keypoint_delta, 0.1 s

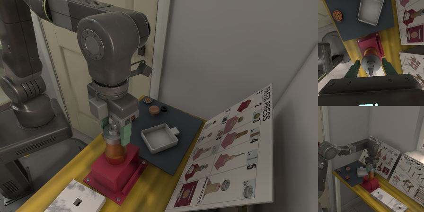R -73 332 295, 0 100 0, 76 0 -65, 65. Base. Camera 515, 7 63 77, 99 -11 0

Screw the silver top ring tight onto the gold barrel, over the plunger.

R501501500481499464517500535 B500500500
